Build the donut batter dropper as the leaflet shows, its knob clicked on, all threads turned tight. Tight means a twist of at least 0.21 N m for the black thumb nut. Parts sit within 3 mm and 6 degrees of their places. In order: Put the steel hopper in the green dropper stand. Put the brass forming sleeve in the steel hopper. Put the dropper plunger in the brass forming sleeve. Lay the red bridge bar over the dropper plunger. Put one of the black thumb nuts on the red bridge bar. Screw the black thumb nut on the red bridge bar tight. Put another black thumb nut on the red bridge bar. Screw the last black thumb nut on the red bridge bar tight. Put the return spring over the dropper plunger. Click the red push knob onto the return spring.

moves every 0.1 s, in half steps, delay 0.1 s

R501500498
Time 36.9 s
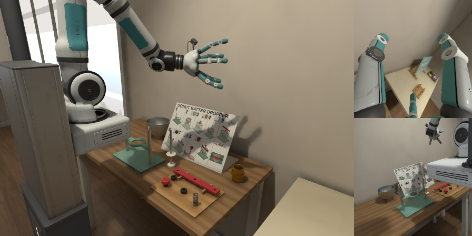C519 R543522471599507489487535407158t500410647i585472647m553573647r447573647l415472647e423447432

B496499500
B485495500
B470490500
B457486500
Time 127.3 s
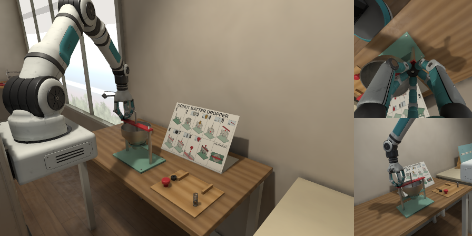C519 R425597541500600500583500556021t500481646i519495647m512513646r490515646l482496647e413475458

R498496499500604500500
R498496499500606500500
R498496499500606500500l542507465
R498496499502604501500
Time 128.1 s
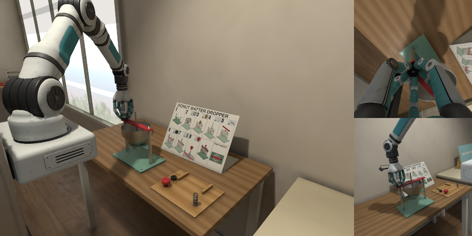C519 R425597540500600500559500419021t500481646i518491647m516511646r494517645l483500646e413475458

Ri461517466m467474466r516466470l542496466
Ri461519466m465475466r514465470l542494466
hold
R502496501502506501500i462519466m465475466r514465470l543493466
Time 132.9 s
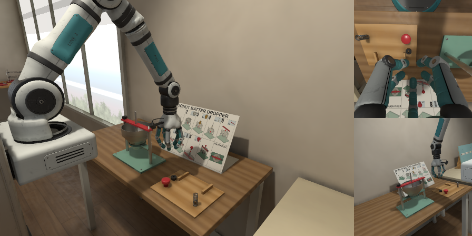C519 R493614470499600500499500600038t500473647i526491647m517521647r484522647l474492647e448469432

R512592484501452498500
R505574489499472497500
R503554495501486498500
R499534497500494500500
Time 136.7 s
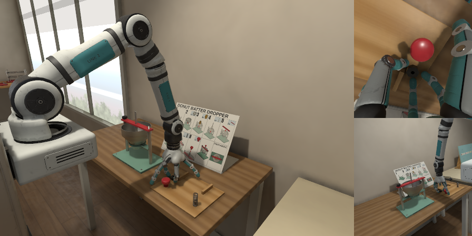C519 R495648469500600500473500596036t500475648i607465633m516522648r484522647l393465633e463492443

Rt500508500
Rt500507498m497496500r503496500
Rm497495500r503495500
Rt500504499m496495499r503495500
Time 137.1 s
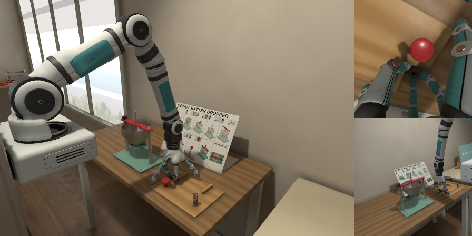C519 R495648469500600500473500596027t500481647i607465633m513519648r487519648l393465633e463492443

Rt500506498m496494498r503495499
Rt500509497m495493497r504493498
Rt500511496m494492496
Rt500512495m493491495
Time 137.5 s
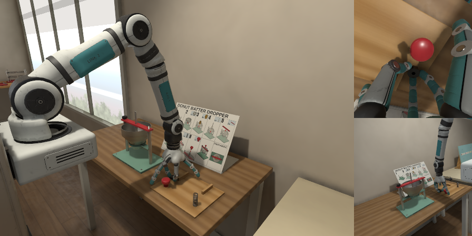C519 R495648469500600500473500596025t500482648i607465633m513517649r487518649l393465633e463492443

Rt500513493
Rt500514492
R498496499
R498476499
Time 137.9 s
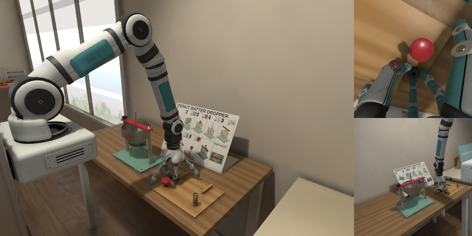C519 R494647469500600500473500596025t500484647i607465633m512519649r486519650l393465633e463491443

R501454498
R501446498
R499454497
R499474497
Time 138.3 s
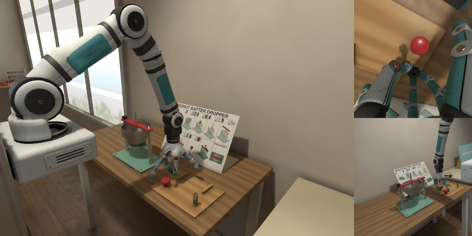C519 R495638469500600500473500596025t500484647i607465633m512519649r486519650l393465633e459484440

R501490498
hold
hold
Rt500497500i494502505m498496498r502497498l506502505
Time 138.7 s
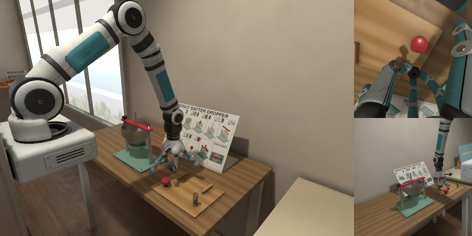C519 R495637469500600500473500596025t500484647i607465633m512519649r486519650l393465633e459483440

Rt500495500i490503507m498494497l510503507
Rt500495499i490503507m498493497l510503507
Rt500499498i490503506m497493496l510503506
Rt500504498i489503506m495494496l511503506
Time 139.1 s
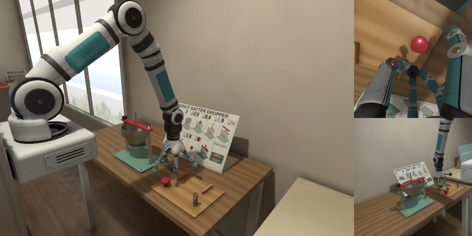C519 R495637469500600500473500596026t500477647i595469641m512514647r487517649l405469641e459483440

Rt500509498i489503505m494496496r501499499l511503505
Rt500509500i489504505m493497497l511504505
Ri489504505l511504505
Rt500510498i489504504r502497498l511504504
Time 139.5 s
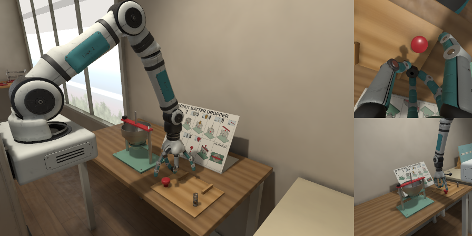C519 R495637469500600500473500596025t500480649i584473647m510516647r486518649l416473647e459483440

Rt500512495i489504503m496494496l511504503
Rt500513493i489504503m497492496l511504503
hold
R498494499500498500500t500500499i488503502m501497500l512503502
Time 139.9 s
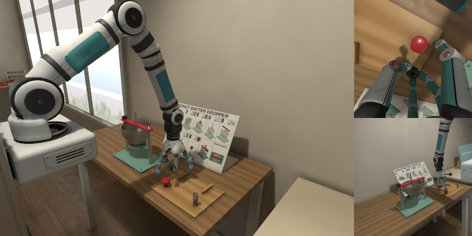C519 R495637469500600500473500596025t500483648i571477651m510518647r485520649l429477651e459483440

R497466501500490500500t500498498i488503502m502493499r503496498l512503502
R494436504500476500500t500497498i488504501m502490498r502496498l512504501
R485416513500452500500t500499497i488504500m501489496l512504500
R478408523500430500500t500504497i488504500m498491496l512504500
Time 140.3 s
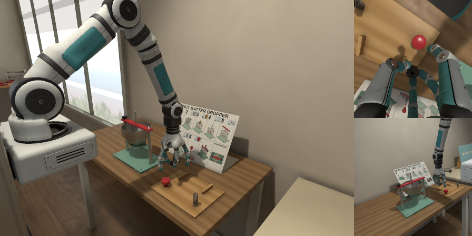C519 R492623471500600500448500585026t500477646i555482652m514512647r487516647l445482652e453475436

R472410531500418500500t500509497i489504500m495495496r501499499l511504500
R467418535500414500500t500509499i489504499m491499496l511504499
R463426540500412500500
R461432544500412500500t500504500i489503498m496502500l511504498
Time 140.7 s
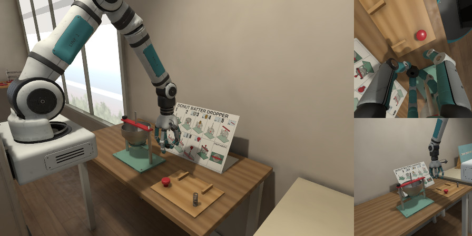C519 R485605480501600500407501536025t500480648i543486651m511516647r486518648l457486651e441465433

R459436544499412502500t500506499i490503499m497500500l510503499
R457440548499412502500t500507498i491503499m496499500r502498498l509503499
R454444549500412500500t500509496i492503499m495496498l508502499
R453448551502414501500t500508495i492503499m495493497l508502499
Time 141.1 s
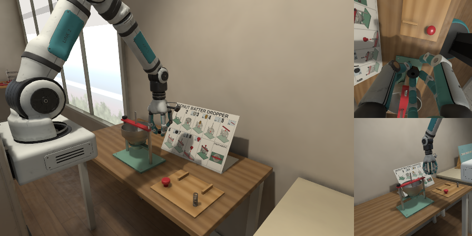C519 R477594489501600499402500478026t500483648i533489650m511518648r485519648l466489650e431460431

R453454553502418501500t500506495i492502499m495490495l508502499
R453464553499424502500
R459486544499444502500
R469510532502466501500
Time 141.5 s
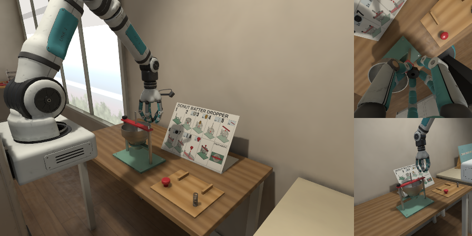C519 R466587501500600499428500431025t500483646i526491649m511517648r485519647l474491649e426460433

R486522515502484501500
R496522503
R499512497
hold
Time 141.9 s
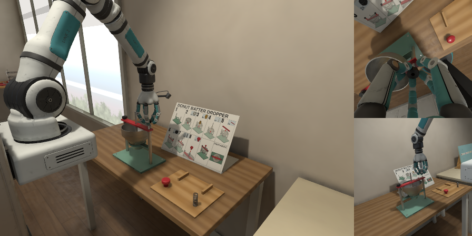C519 R465591503500600500433500426025t500482646i526491649m511517648r485519647l474491649e427461437

hold
hold
R502500496
R502502496
R499504497
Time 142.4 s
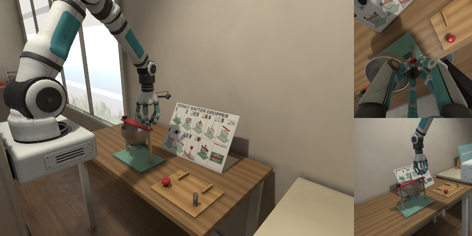C519 R465592503500600500433500426025t500482646i526491649m511517648r485519647l474491649e427461437

R499502497
hold
hold
hold
R502502496497502507500
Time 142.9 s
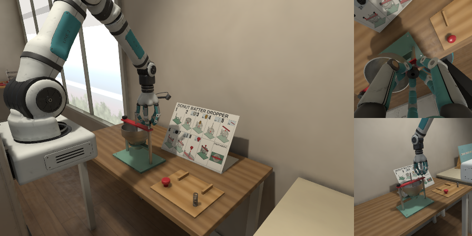C519 R464592503500600500433500426025t500482646i526491649m511517648r485519647l474491649e427462437

R503508495492506512500
R504514495493506510500
R502514496
R499514497
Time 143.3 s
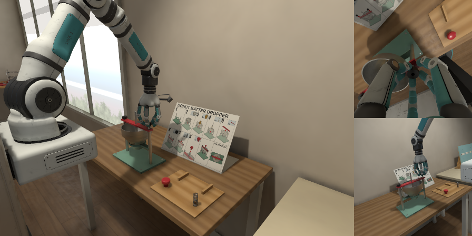C519 R465595503493600496431492428025t500482646i526491649m511517648r485519647l474491649e430465440

R499514497
hold
hold
hold
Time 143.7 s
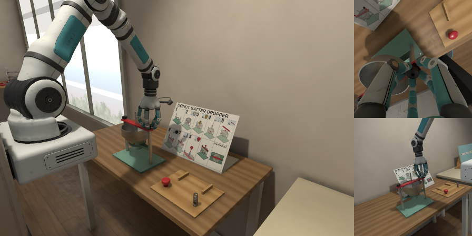C519 R465597503493600496431492428025t500482646i526491649m511517648r485519647l474491649e431465441

Rt500500501i494502498m500498499r502498499l506502498
Rt500500501i498501500m500499500r501499500l502501500
Rt500500499i501500500m500500499r500501500l499500500
R499500497501500498500t500500499i504499501m500501500l496499501
R499500497504498495500i504499500r499501500l496499500
